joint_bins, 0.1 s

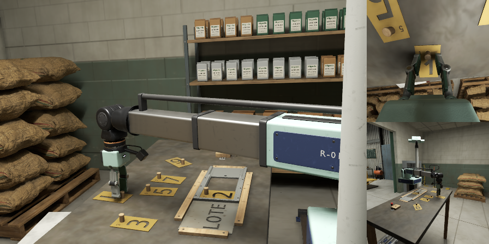R joints -67 90 148 199 0 -91 164, 366 743 28, 0 0 -100, -99 12 0, 34. Torso joints 620. Camera -523 276 447, 94 27 -22, 26 -96 -6

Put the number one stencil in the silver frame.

128 128 128 128 128 128 128 90 128
